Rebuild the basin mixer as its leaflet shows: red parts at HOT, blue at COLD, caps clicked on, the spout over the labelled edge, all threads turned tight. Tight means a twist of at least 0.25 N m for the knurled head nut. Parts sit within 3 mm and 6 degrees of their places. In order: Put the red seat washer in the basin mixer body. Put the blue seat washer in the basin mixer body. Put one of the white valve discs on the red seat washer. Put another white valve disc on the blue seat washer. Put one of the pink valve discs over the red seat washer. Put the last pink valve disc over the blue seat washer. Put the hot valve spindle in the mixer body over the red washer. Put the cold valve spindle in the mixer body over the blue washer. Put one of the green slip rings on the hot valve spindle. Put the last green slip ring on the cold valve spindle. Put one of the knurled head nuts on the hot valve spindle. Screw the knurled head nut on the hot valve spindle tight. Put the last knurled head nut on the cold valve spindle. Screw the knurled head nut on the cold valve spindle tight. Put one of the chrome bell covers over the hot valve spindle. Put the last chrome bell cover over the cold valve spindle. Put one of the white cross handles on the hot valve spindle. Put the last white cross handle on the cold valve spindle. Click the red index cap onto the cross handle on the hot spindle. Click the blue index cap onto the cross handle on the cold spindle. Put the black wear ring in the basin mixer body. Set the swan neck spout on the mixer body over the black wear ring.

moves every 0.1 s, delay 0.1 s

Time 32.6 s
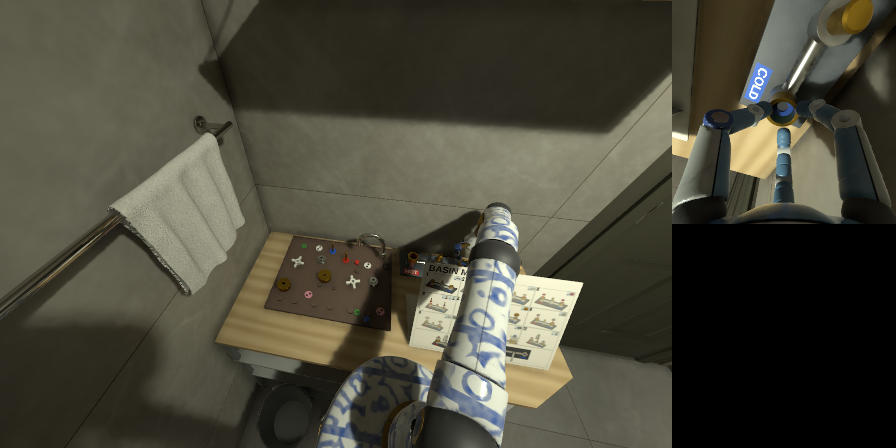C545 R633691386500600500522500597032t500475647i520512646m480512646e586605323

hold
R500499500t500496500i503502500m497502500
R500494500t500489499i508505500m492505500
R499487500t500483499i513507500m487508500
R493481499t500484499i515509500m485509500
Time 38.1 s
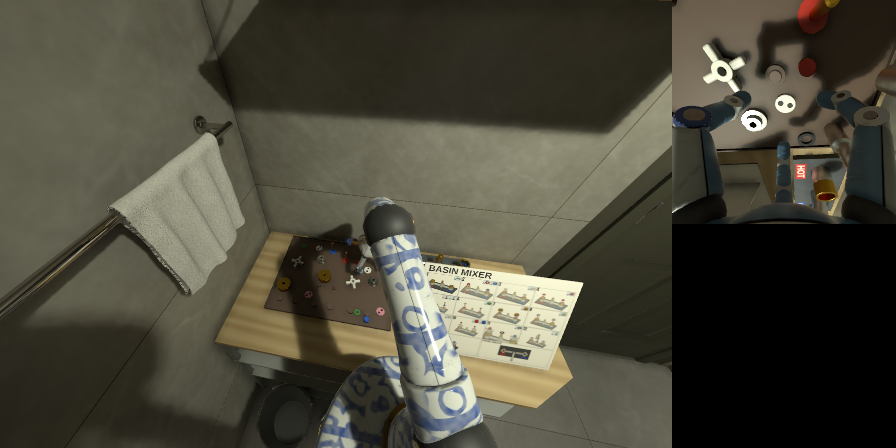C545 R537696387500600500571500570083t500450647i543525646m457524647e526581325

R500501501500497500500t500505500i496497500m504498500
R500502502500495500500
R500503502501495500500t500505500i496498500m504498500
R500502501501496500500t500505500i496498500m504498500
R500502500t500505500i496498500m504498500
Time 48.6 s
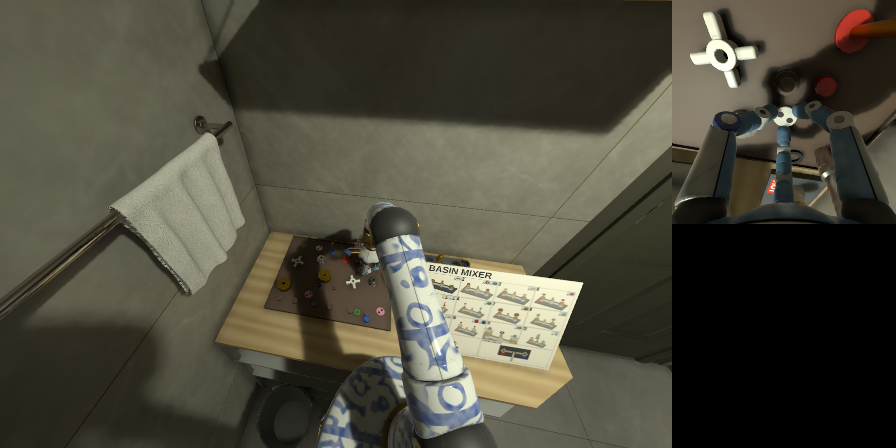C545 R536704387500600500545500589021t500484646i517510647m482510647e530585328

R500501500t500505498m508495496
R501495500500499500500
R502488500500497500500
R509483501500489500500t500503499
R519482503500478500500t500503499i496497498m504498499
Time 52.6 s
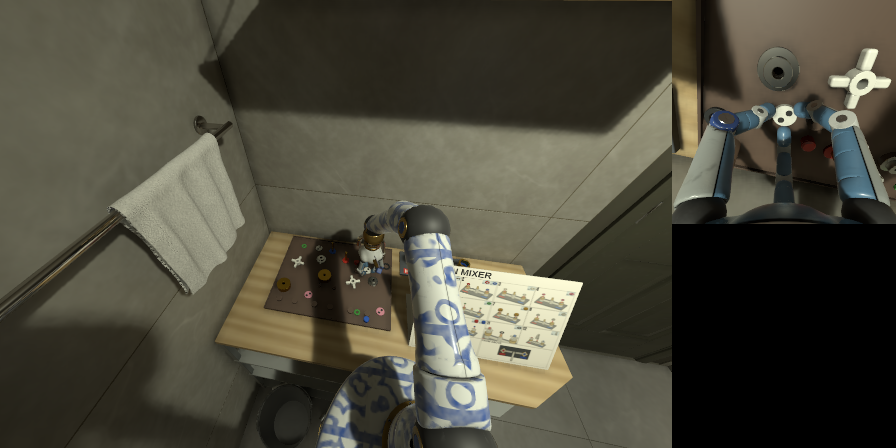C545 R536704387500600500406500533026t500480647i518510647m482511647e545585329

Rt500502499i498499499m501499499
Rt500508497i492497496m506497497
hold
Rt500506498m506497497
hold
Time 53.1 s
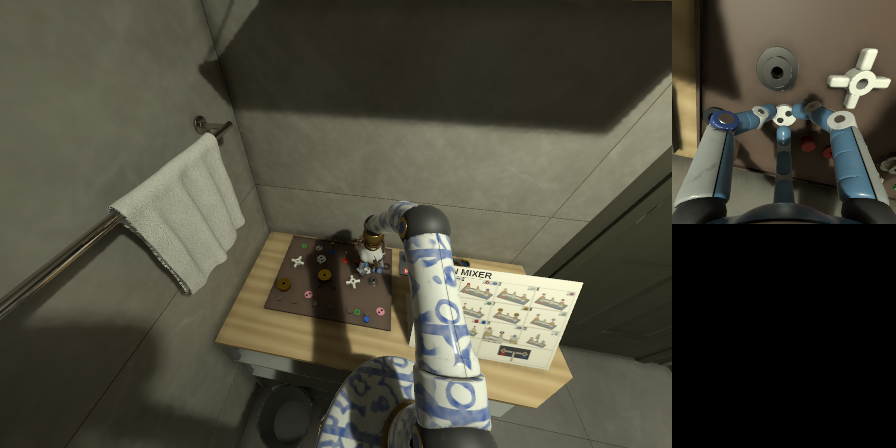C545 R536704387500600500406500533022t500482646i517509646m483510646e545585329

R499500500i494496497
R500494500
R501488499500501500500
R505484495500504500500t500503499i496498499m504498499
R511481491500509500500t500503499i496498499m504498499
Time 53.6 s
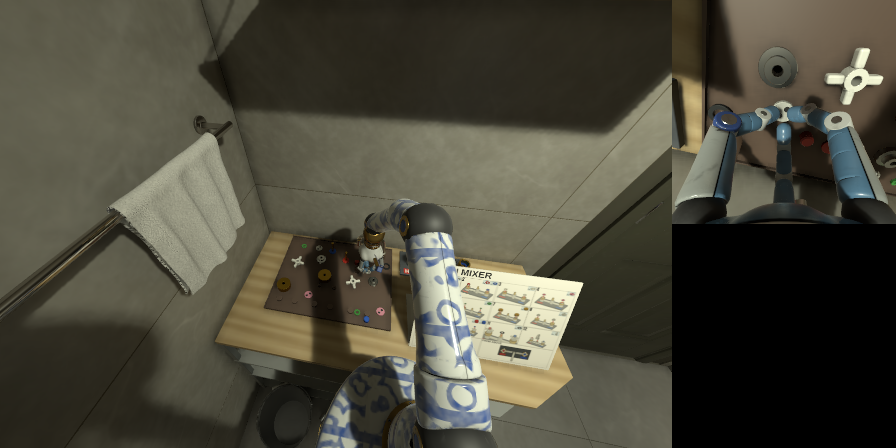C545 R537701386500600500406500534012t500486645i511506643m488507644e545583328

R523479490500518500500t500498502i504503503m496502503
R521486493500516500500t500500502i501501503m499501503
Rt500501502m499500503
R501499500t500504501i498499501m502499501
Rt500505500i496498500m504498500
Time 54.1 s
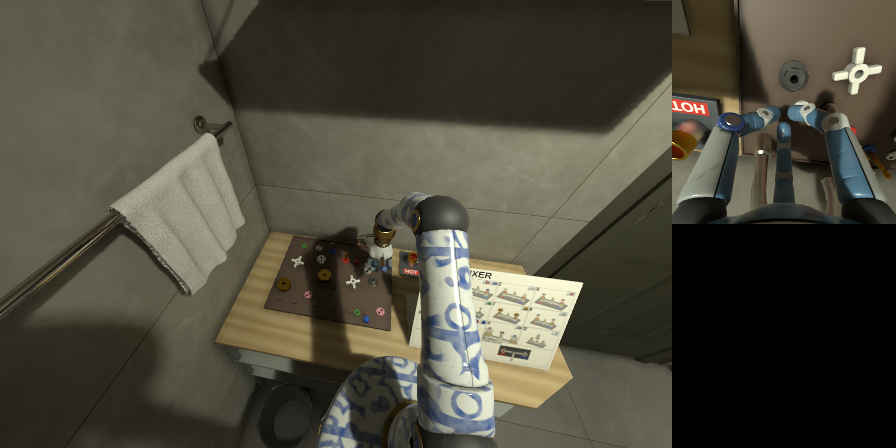C545 R544694383500600500414500552011t500488647i511507647m488507647e548575324

Rt500505500i496498500m505497500
Rt500506500i496498500
R499500500t500496500i502501500m499501500
R496498501500497500500t500489500i508504500m492504500
R492497504500494500500t500483500i513507500m488507500
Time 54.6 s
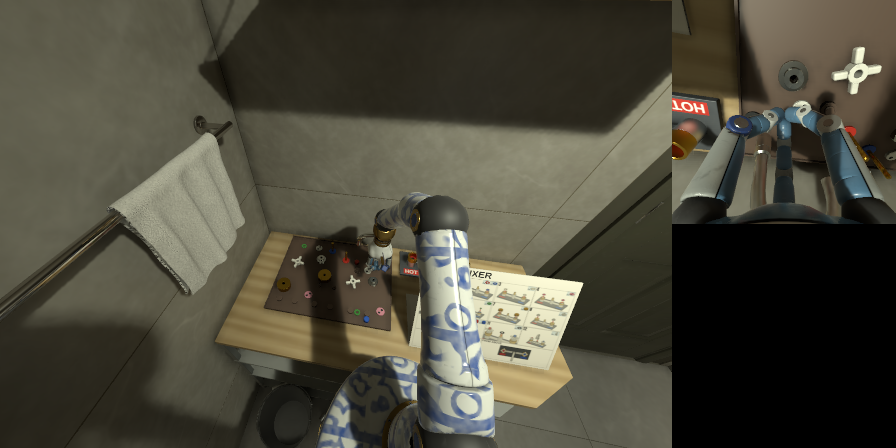C545 R543694383500600500414500550009t500488647i511506647m489506647e548575324

R486501507500489500500t500482500i515509500m485509500
R482507509500485500500t500487500i512507500m488507500
R485509507500488500500
R492506503500494500500
R498503501
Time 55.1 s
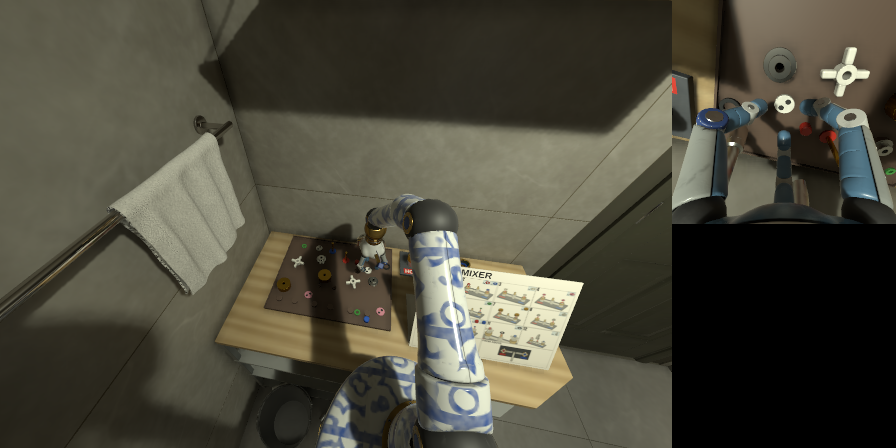C545 R536696386500600500406500534045t500470647i526515647m474515647e545579326

hold
hold
hold
hold
R500508500t500506500i496497500m505497500
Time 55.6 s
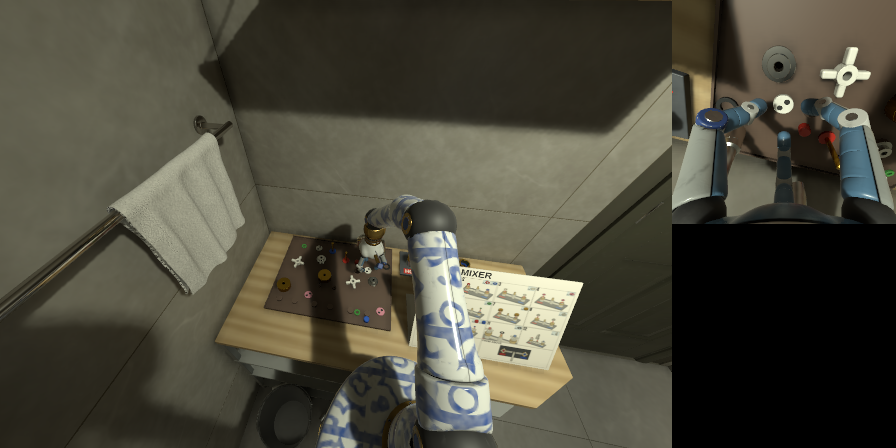C545 R536697386500600500406500533045t500469647i526515647m473515647e545580327

R500516500501500501500
R500517501t500506500i496498500
R501512500t500503499m502499499
R500507500t500506497i493496497m507496497
R500505500t500502499i499499499m502499499
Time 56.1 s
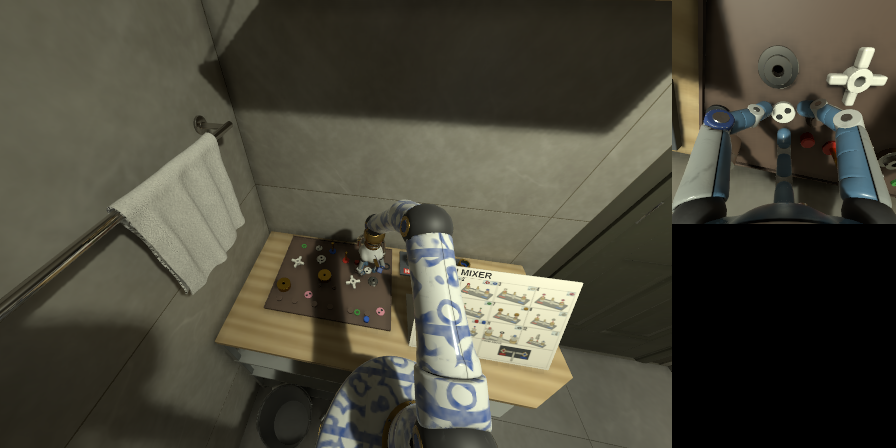C545 R537703387499600500406499533031t500478646i521512646m480512646e546584329

Rt500504499i495497498m505497498
Rt500504500i496498499m504497499
Rt500503499m504498499
Rt500495502i503502502m496502502
Rt500498501i503502502m497502502
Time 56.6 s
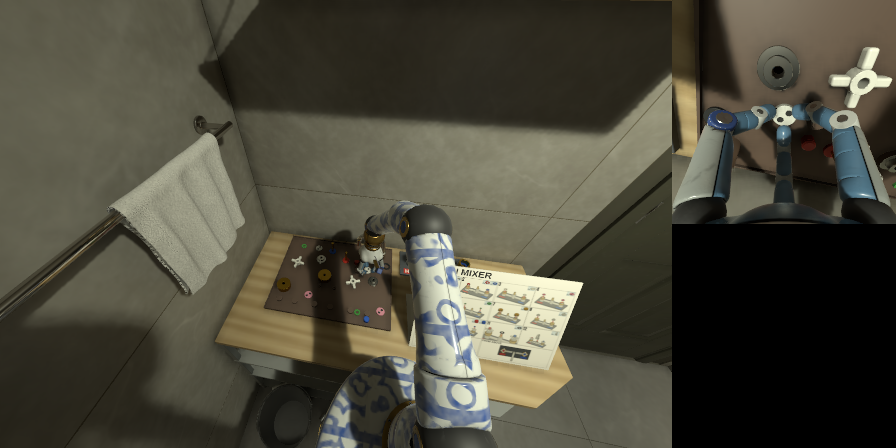C545 R537704387500600501406499533022t500481645i517510645m484509645e546584329

Rt500503500i498499500m502499500
Rt500506498i495497498m506497498
Ri494497497
Rt500505498i495497498m505497498
hold
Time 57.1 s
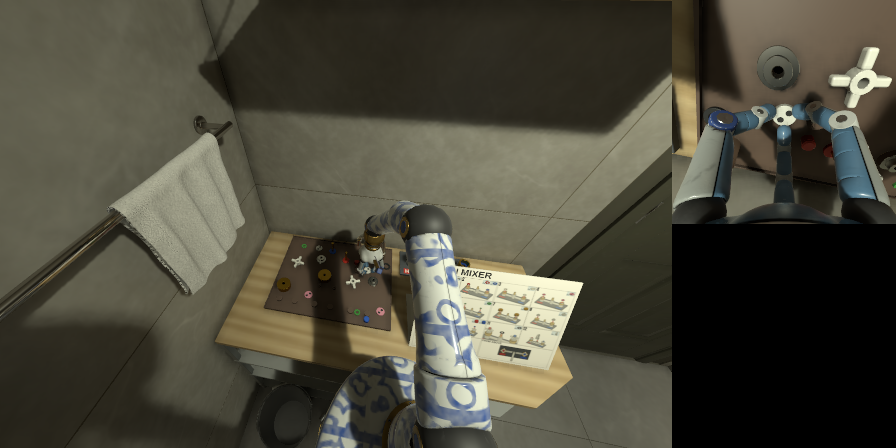C545 R537704387500600501406499533022t500481646i516510645m484510645e546584329

hold
R500502500t500503499
hold
R500504500m503498499
hold
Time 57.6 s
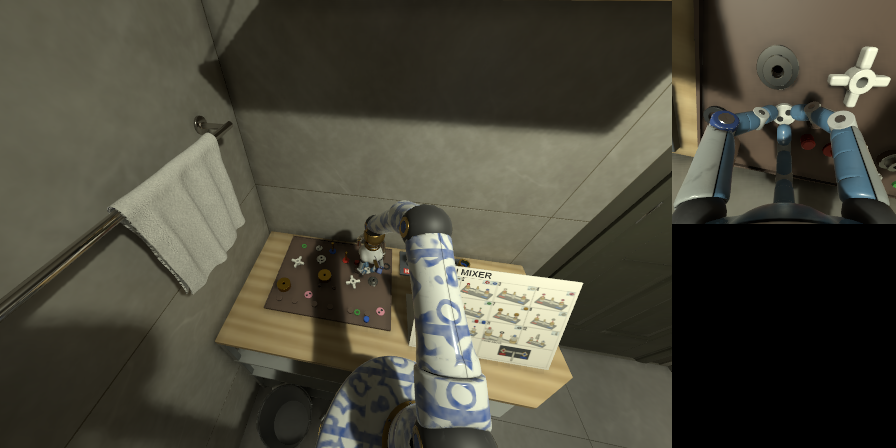C545 R536704387499600501406499533018t500484645i515508644m486508645e546584329

hold
hold
hold
R500500500
hold
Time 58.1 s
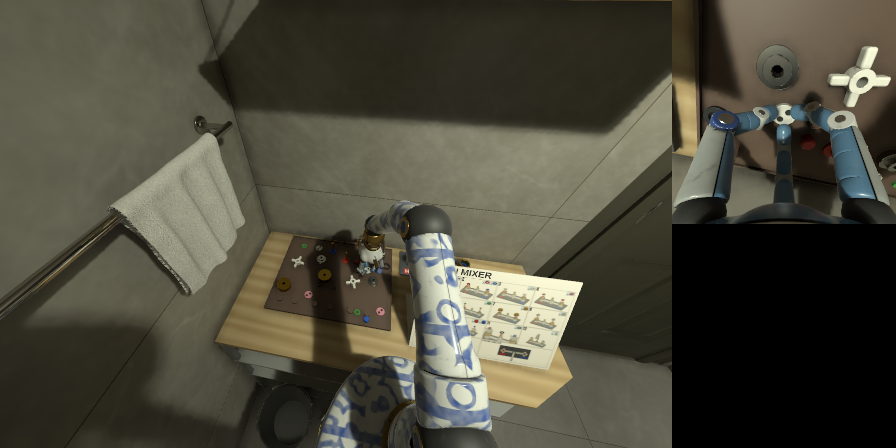C545 R536704387499600501406499533018t500484645i515508645m486508645e546584329

hold
hold
R500500500
hold
hold
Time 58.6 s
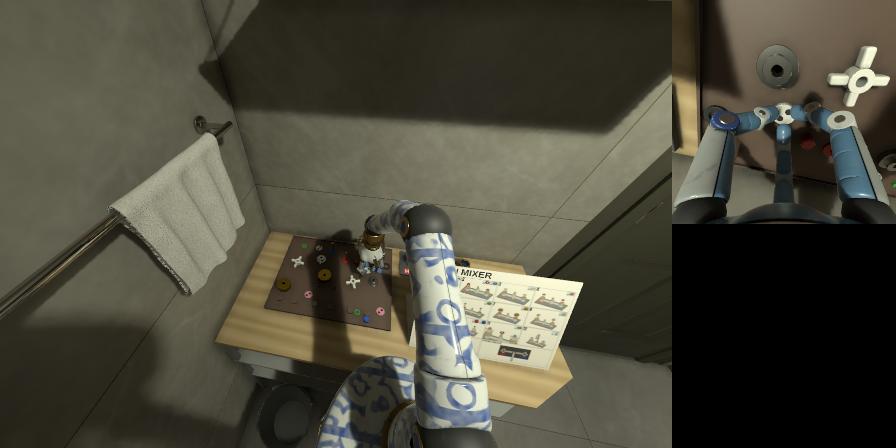C545 R536703387500600501406499533017t500485644i515508645m486508645e546584329

hold
hold
R501502500t500498501i500501500m500501500
R501504500t500493502i504503501m495503501
Rt500490502i507504502m492504502
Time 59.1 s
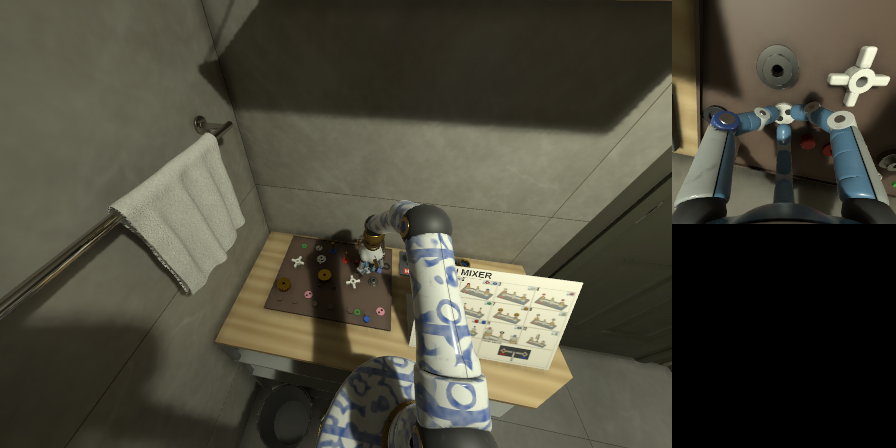C545 R536704387500600501406499533017t500485644i515509645m486508645e546584329

Rt500488503i507504502m492504502
Rt500488503
R500502500t500491502
hold
Rt500494502m498502501
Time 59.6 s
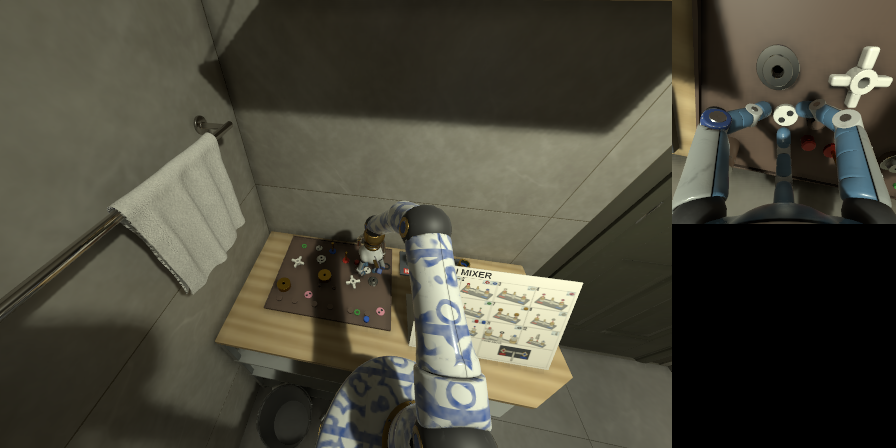C545 R536704387500600501406499533033t500475646i521512646m479511646e546585329

Ri502502501
Rm497503501
Ri502502501
Rt500495502
hold
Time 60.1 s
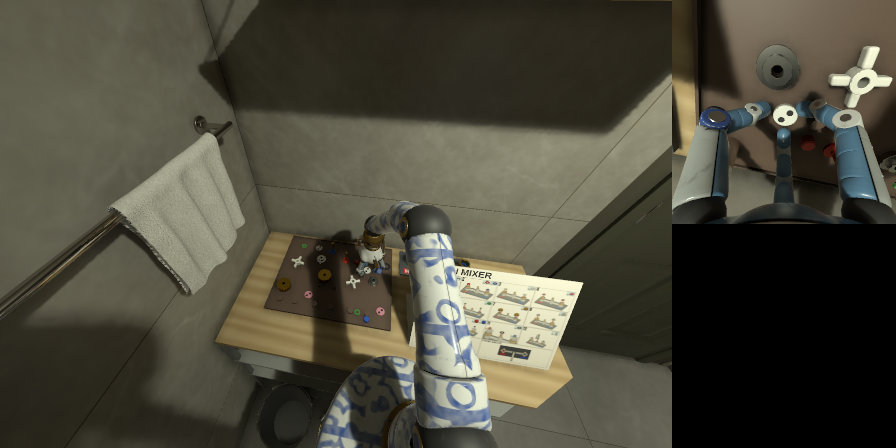C545 R536704387500600501406499533035t500474646i521512646m478512646e546585329

Ri502502501
R501501499t500495502m498502501
R501496499i502502501
R501489498499501500500t500496502i502502501
R503481494499504500500t500501500i500499500m500499500
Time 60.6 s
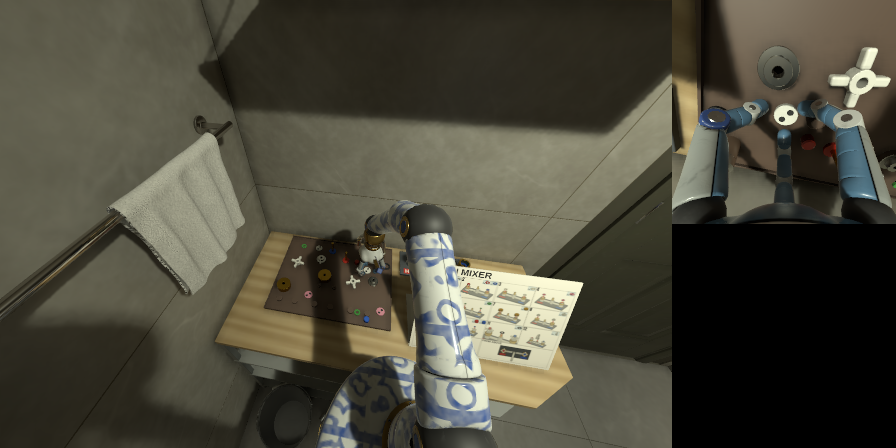C545 R537702386500600500406500534041t500470648i523514647m476514647e546583328

R504479491500506500500t500504499m501499500
R504484493500506500500i499499499
R502491496t500503499
R501496499499502500500
hold
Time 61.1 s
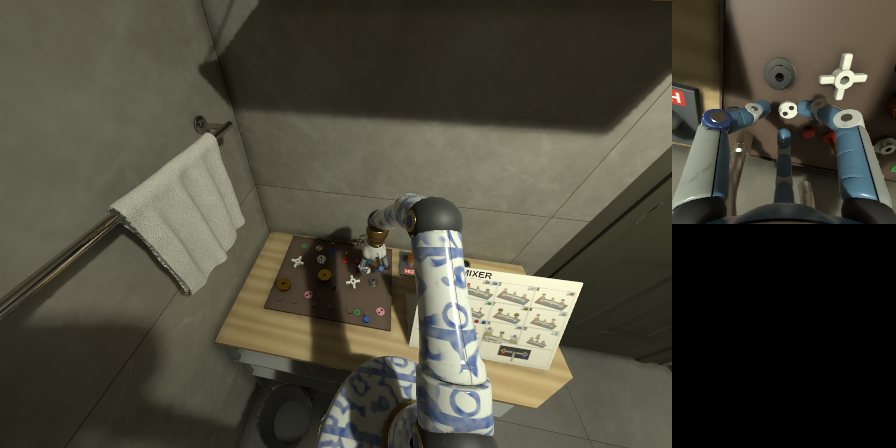C545 R538695383500600500409500541036t500474647i522513646m477513647e546577325

R500500500
Rm501499500
hold
hold
Rt500499500m499500500
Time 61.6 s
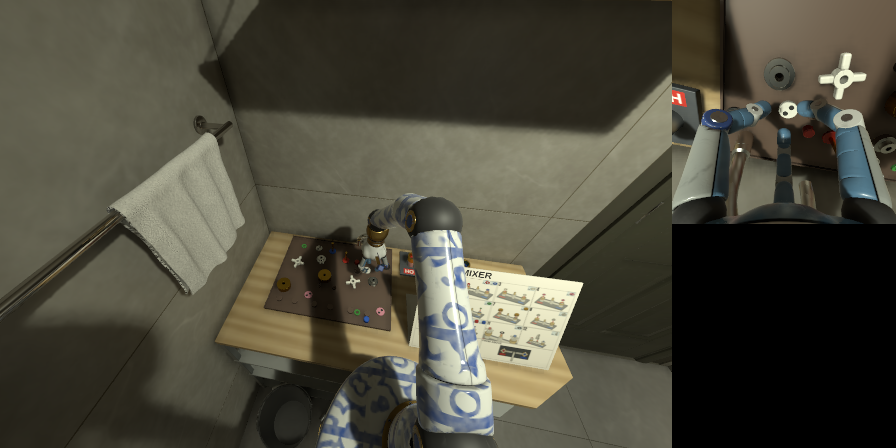C545 R538695384500600500409500541035t500474647i522513646m478513647e546577325

Rt500491503i508505503m492505502
Rt500473505i524514505m475514504
Rt500454502i539522502m461523502
Rt500456497i539523497m460523497
Rt500473495i527515495
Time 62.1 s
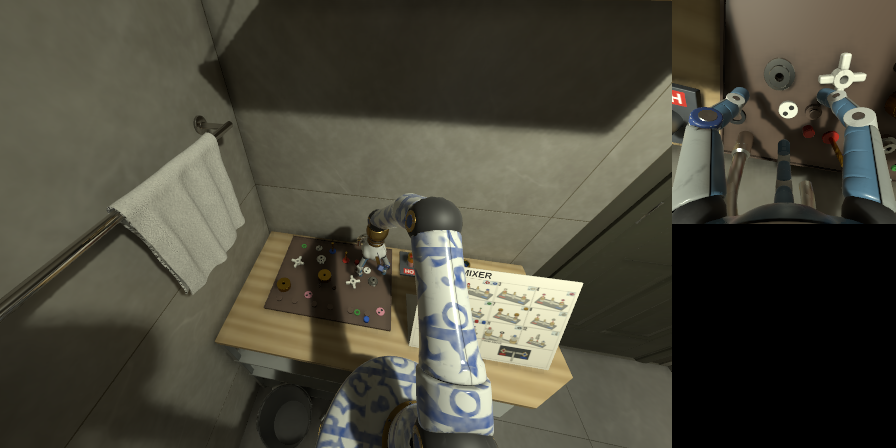C545 R538695384500600500409500541105t500438652i551530651m448530652e546577325

Rt500486496
Rt500494498
hold
Rt500501500
Rt500505500i497499500m503499500
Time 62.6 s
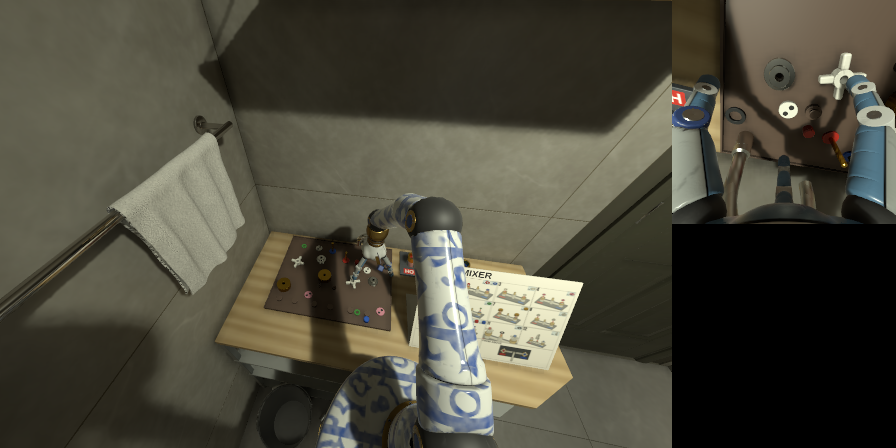C545 R538695384500600500409500541142t500417646i571540647m429541647e546577325

Rt500511500i493496500m507496500
Rt500512500i490495500m510494500
Rt500510500i491495500m509495500
Rt500507500i491495500m509495500
Rt500505500i491495500m509495500
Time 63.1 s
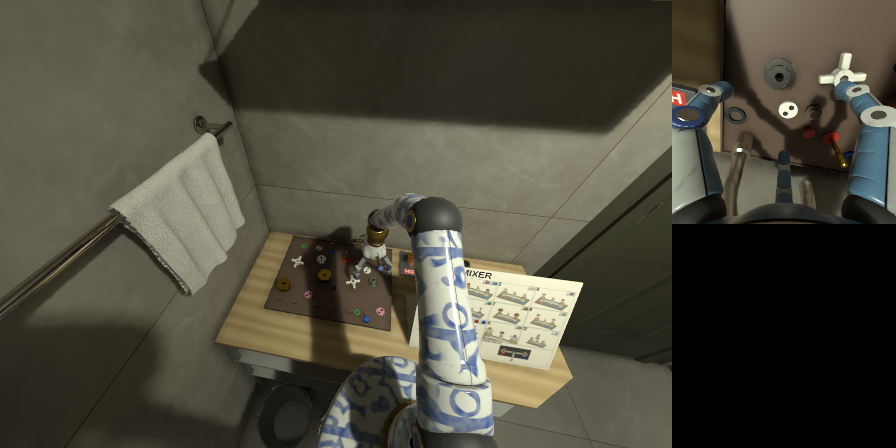C545 R538695384500600500409500541118t500433647i558534647m442534647e546577325

Rt500505500i491495500m509495500
Rt500506500i491495500m509495500
Rt500507500i491495500m509495500
Rt500508500i491495500m509494500
Rt500508500i490494499m510494499
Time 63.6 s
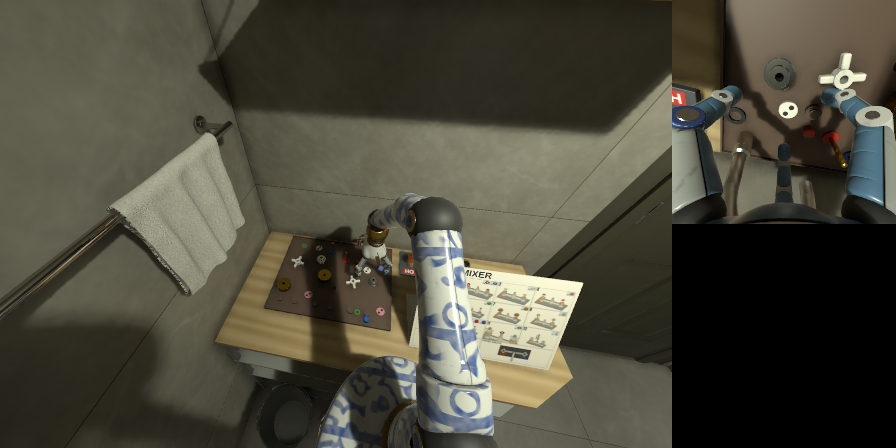C545 R538695384500600500409500541091t500443647i544526647m456526647e546577325

Rt500508500i490494495m510494494
Rt500508500i490494491m511494490
Rt500508499i489494487m511494487
Rt500510494i491495490m508495491
Rt500512490i497498494m503498495
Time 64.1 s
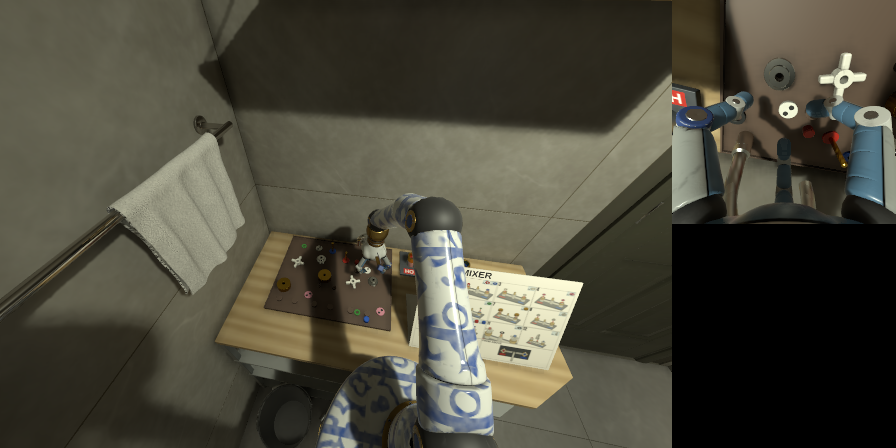C545 R538695384500600500409500541058t500454646i529517636m472516635e546577325

Rt500512488i498498499m502499499
Rt500510493i499499500
Rt500504501i495497498m505498498
Rt500495504i499500500m501500500
Rt500498499
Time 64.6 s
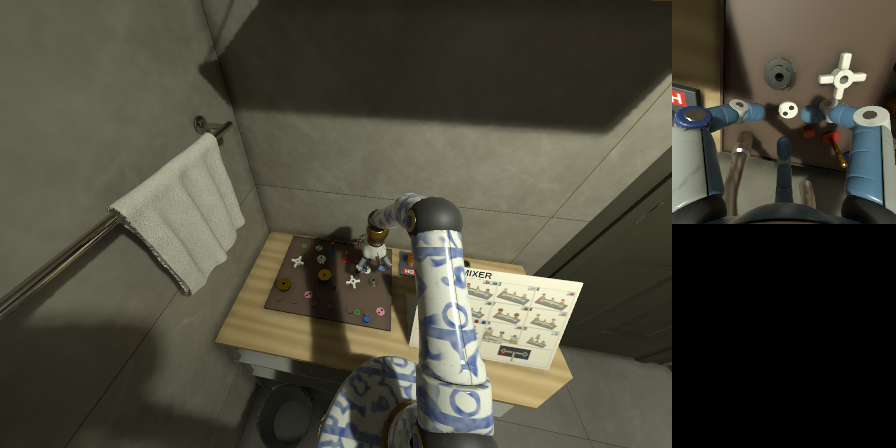C545 R538695384500600500409500541042t500469637i524514632m476514632e546577325

Rt500503495
Rt500501497i499500500m500499500
Rt500502498i496498498m503498498
Rt500501499i501500500m499500500
Rt500501499i500499500m501500500
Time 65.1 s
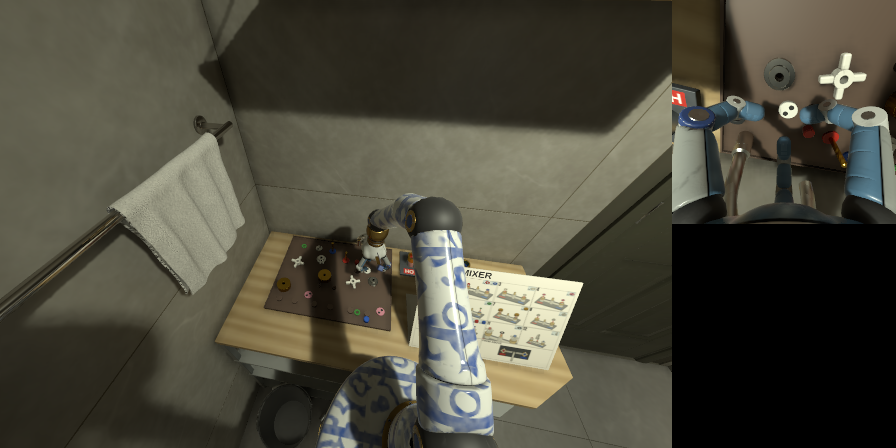C545 R538695384500600500409500541040t500469633i523513632m477513632e546577325

Rt500503499i498498499m503498499
Ri496498498
Rt500504499
R499501501500499500500t500500501i504502501m496502501
R497504504500497500500t500499501i505503502
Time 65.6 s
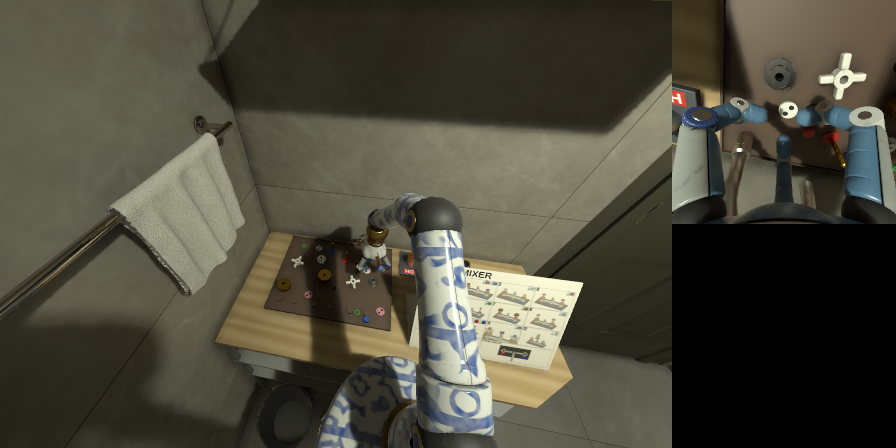C545 R538695384500600500409500541035t500473632i521512631m479512631e546577325

R495510507500496499500
R495518508501497499500t500499500m498501501
R496524505501498500500
R498519503
R499512501
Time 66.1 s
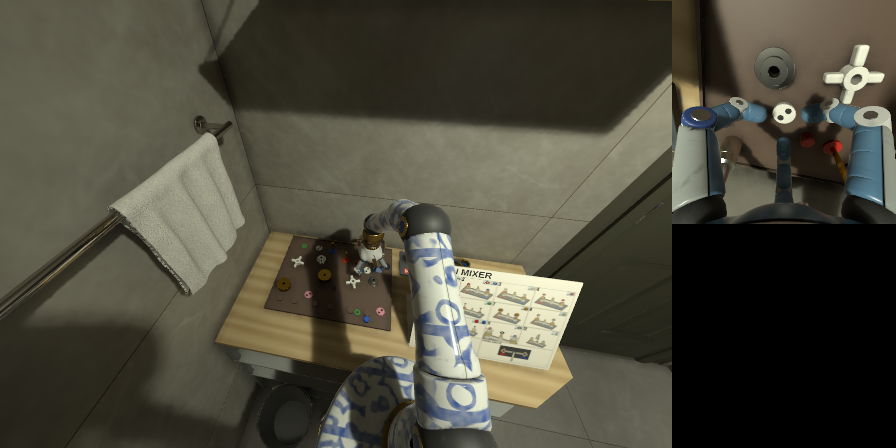C545 R536704386500600500407500537042t500471633i525515632m475514632e545585329

R500506500
R500504500
hold
hold
hold
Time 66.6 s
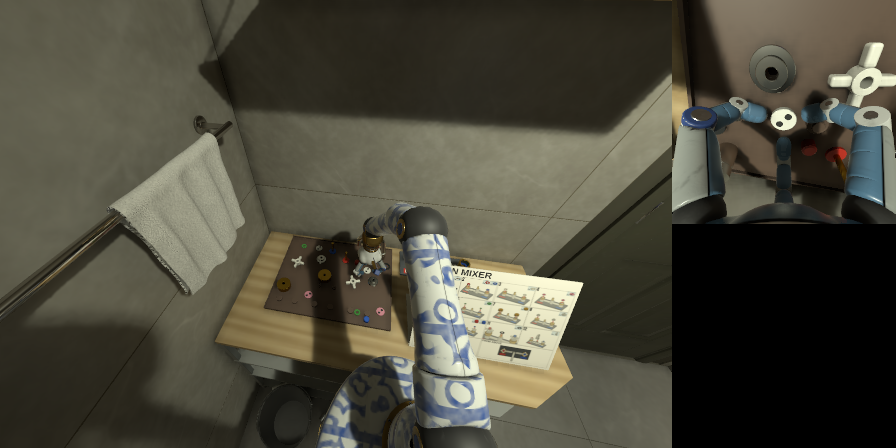C545 R536706387500600500407500536042t500471633i525515632m475514632e545586330

hold
R500501499
hold
R500502500
hold
